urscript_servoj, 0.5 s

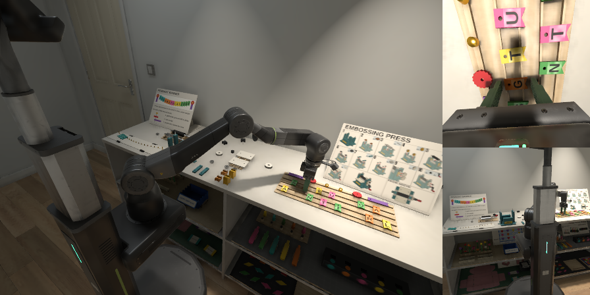R joints 43 72 27 0 81 46, 555 -559 27, 0 0 -100, -100 -1 0, 57. Torso joints 401. Base. Camera -311 -594 654, 75 45 -49, 52 -85 1
servoj([0.7571, 1.2603, 0.4725, -0.0026, 1.4062, 0.8068])
rq_move(123)
set_torso([0.401])
set_base([0.000, 0.000, 0.0000])

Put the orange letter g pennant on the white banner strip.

servoj([0.7568, 1.2622, 0.4693, -0.0027, 1.4088, 0.8071])
rq_move(216)
set_base([0.000, 0.000, 0.0003])
